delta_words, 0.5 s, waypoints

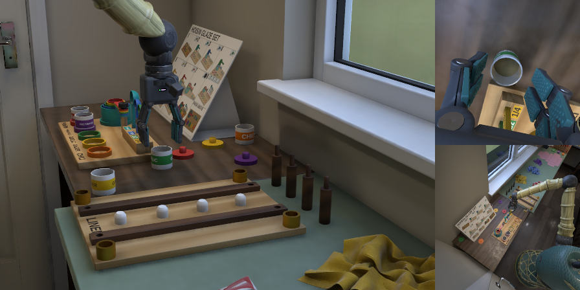R -136 420 1397, -1 100 0, -93 -1 -36, 65. Base. Camera 497, 0 30 95, 100 0 0

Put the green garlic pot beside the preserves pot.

R right 1 down 37 away 1 tipaway 0 B500500500
